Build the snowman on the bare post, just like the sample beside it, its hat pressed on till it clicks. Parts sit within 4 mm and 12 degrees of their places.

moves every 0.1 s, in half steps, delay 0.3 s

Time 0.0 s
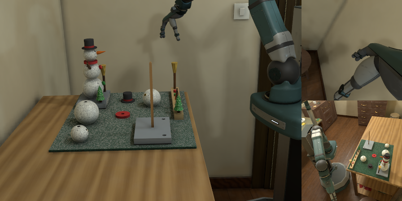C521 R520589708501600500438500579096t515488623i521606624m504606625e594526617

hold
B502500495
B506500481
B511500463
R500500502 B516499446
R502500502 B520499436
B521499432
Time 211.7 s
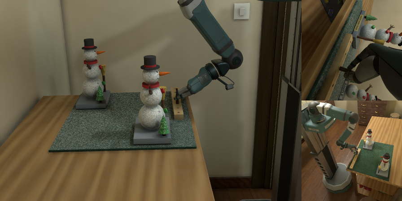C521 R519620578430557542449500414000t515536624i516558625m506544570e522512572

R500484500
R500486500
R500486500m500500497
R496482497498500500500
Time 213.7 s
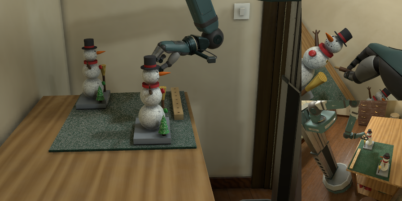C521 R496586546435574485434435463000t515536624i516557626m507544563e523481559

R501506494497498504500
R503510486
R503510486497496504500
R500508490
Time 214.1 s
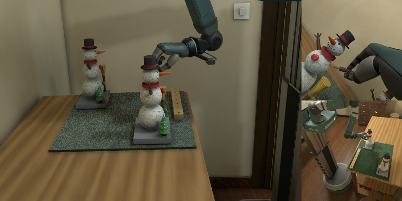C521 R496587545435574483435434463000t515536624i516557626m507544563e523481558

R500508490498498502500
R500506490
R499504494500498500500
hold
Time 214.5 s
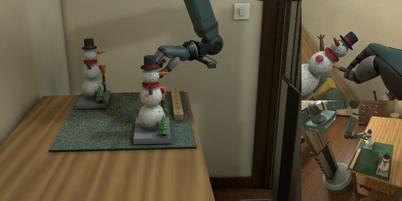C521 R496589542433572481437432463000t515536624i516557626m507544563e524485556

hold
hold
R501502496500498502500
R499506492
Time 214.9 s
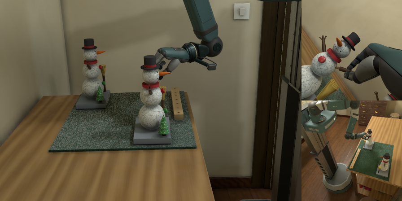C521 R496589541433572480437431463000t515536624i516557626m507544563e524486556

R500508490500498502500
R498506489500498500500
R498504491498498498500
R497502493499500496500
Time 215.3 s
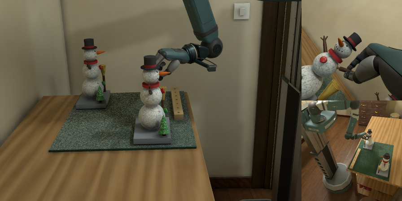C521 R496590540433571479438431463000t515536624i516557626m507544563e524487555

R499502496
R500500498500500498500
hold
hold
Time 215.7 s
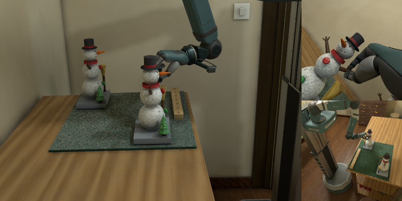C521 R496591538434572478437432463000t515536624i516557626m507544563e525487554

Rt501506499i501494498m500501500
Rt500502499i500498499m500501500
Rt500499500i500501500m500499500
Rt500497500i500503500m500499500
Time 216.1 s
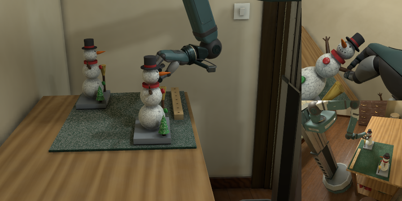C521 R496591538435572478437432462000t515536624i516557626m507544563e525486554

Rt500495500i499505500
Rt500494500i499507500m500500502
Rt500496500i499504500m500499507
Rt500499500m500500506
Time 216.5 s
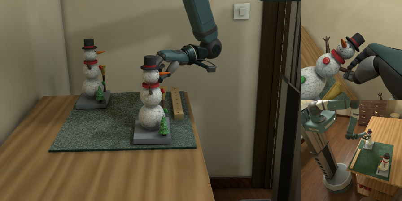C521 R496591538435572478437432462003t515534625i516559626m507544563e525486554

Rm500500504
Rm500500502
Rm500500502
hold
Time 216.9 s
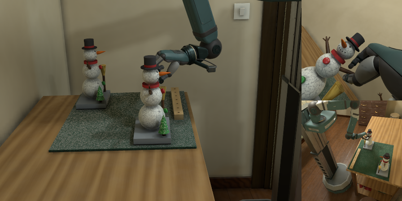C521 R496591538435572478437432462010t515529624i515565626m507543569e525486554

Rm499500502
R502498502t500495500i500505500m499500502
R512482510t500483500i500516500m500500502
R522464522500502500500t500480500i500519500m500500502
R526444533503506494500
R523430543504508489500
R519418550507510483500
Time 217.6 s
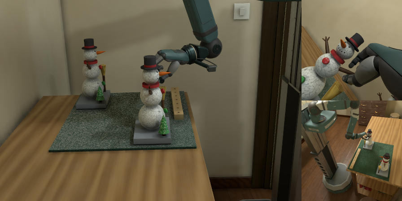C521 R497590539435573478437432462018t515524625i515570626m506543573e525485554

R515418550508512479500
R508446534505508485500
R503478515
hold
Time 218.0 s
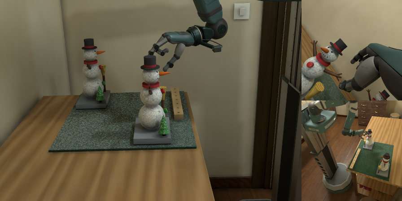C521 R502577547439578484430438464039t515509625i515584626m506543574e525469559

hold
hold
hold
hold
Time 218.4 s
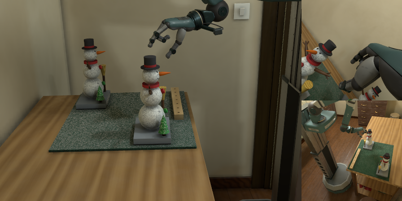C521 R503570551444582488425444465040t515509625i515584626m506543574e527458563

hold
hold
hold
hold
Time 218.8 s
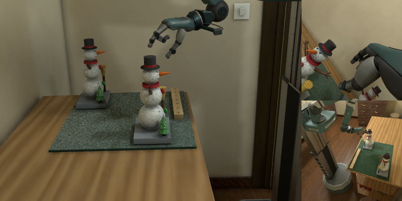C521 R503570551444582488425444465040t515509625i515584626m506543574e527458563

hold
hold
hold
hold
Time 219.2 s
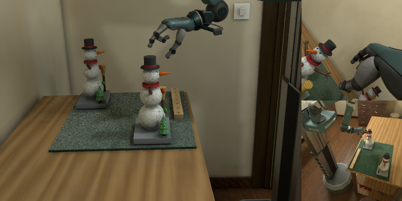C521 R503570551444582488425443465040t515509625i515584626m506543574e527458563

hold
hold
hold
hold
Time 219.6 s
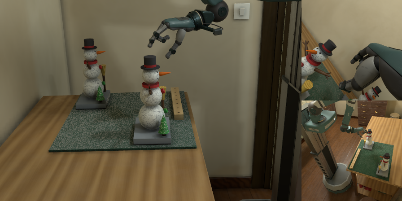C521 R503570551444582488425443465040t515509625i515584626m506543574e527458563

done
